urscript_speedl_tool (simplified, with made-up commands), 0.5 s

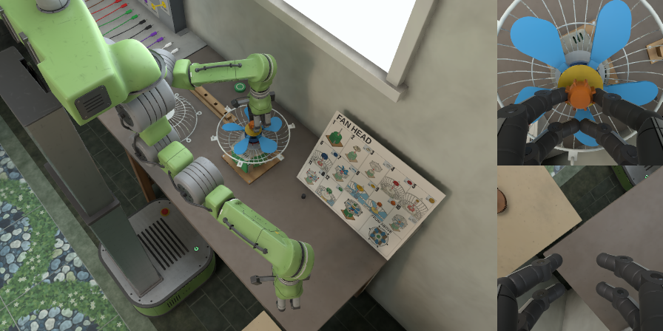R 96 1142 327, 0 100 1, -12 -1 99, 36, tips 19 -26 147, 18 26 146, -18 26 147, -18 -26 147. L 35 1142 894, 0 100 0, -26 0 97, 22, tips 18 19 147, 18 -19 147, -18 -7 143, -18 7 143. Base. Camera 1350, 0 84 54, 100 0 0

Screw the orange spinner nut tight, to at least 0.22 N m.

right: speedl(in_tool([0.000, 0.000, 0.000, 0.00, 0.00, 0.00]), a=5)
right: rq_move(182)
right: set_thumb([0.000, 0.000, 0.000])
right: set_index([0.000, 0.000, 0.000])
right: set_middle([0.000, 0.000, 0.000])
right: set_ring([0.000, 0.000, 0.000])
left: speedl(in_tool([0.017, -0.030, 0.001, -0.01, 0.01, 2.10]), a=5)
left: rq_move(239)
left: set_thumb([0.000, 0.010, 0.004])
left: set_index([0.000, -0.015, 0.005])
left: set_middle([0.000, -0.013, 0.005])
left: set_ring([0.000, 0.013, 0.005])
set_base([0.000, 0.000, 0.000])
